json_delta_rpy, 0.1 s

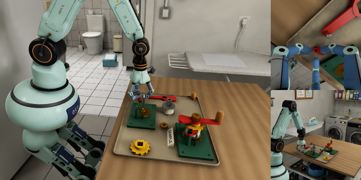R 366 33 19, 1 0 -100, 36 -93 0, 26, tips 0 -21 132, 18 10 133, -19 11 133. Base. Camera 437 -735 479, -10 87 -48, 99 13 2

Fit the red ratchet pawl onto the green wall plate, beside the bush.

{"arm": {"position": {"x": 0.8, "y": 0.1, "z": 0.5}, "rotation": {"roll": 0.0, "pitch": 0.0, "yaw": 1.7}, "grip": 0.19}}
